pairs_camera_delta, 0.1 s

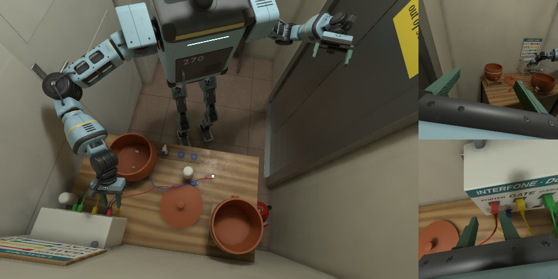R -391 260 843, -9 88 47, -100 -7 -4, 43. L 478 -316 832, -40 86 -30, -91 -33 27, 110. Base. Camera 1103, 7 -37 -93

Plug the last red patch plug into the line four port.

R: position x=+42 y=-31 z=+12 rotation rx=-0.6 ry=-4.6 rz=-11.7 grip=+27 | L: position x=+0 y=+0 z=+0 | base forward=+0 left=+0 turn_left=+0.0
